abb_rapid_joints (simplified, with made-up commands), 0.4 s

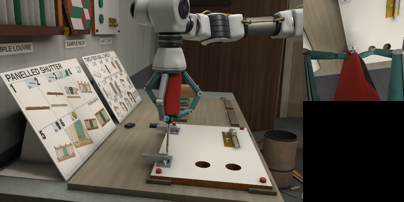R joints 86 17 -74 55 -103 98 105, 672 -53 124, 0 0 -100, -36 93 0, 25, tips 0 -18 166, 18 11 166, -15 9 166. Torso joints 375. Base. Camera 956 596 360, -33 -91 -23, -94 34 1
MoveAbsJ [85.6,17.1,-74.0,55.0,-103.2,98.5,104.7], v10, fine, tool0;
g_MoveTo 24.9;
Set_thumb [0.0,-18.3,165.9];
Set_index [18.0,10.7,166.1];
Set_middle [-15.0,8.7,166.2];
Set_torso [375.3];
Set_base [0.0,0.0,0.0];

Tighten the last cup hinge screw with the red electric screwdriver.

MoveAbsJ [88.9,10.0,-73.6,44.6,-103.4,99.5,108.5], v150, fine, tool0;
g_MoveTo 9.9;
Set_thumb [0.0,1.4,154.0];
Set_index [-12.1,-1.4,145.0];
Set_middle [5.0,-7.9,150.0];
Set_base [0.0,-0.1,0.0];
